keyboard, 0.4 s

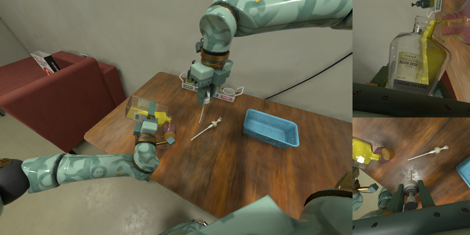R 97 275 334, 0 100 -1, 86 0 51, 30. L -106 360 360, -4 -6 100, -37 93 4, 72. Base. Head -20 48. Camera 554, 0 74 67, 100 0 0

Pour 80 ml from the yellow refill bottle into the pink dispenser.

R> x6 L> a6 f16 w1 k1 l10 x6
